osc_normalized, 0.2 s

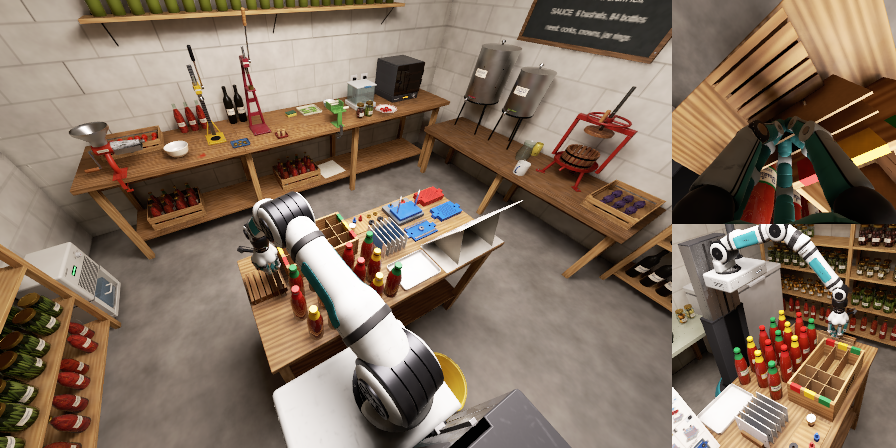R 683 118 108, 0 0 -100, -1 -100 0, 9, tips 0 -8 147, 11 -2 148, 8 13 146, -8 13 146, -10 -2 150. Base. Camera 15 150 1010, 61 -33 -72, -47 -88 0

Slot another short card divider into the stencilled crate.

[0.005, -0.002, 0.107, 0.000, 0.000, 0.000, 1.00, 0.000, 0.000, 0.000, 0.000, 0.000, 0.000, 0.000, 0.000, 0.000, 0.000, 0.000, 0.000, 0.000, 0.000, 0.000, 0.000, 0.000, 0.000]
